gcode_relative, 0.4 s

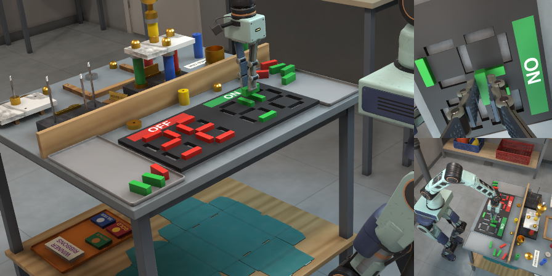R 497 94 85, 0 -1 -100, 100 -3 0, 15. Base. Camera -705 1305 750, 68 -59 -43, -68 -72 -8

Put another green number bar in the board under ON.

G91 G1 X-19.3 Y36.7 Z-12.3 A0.4 B0.1 C0.7 S8.5
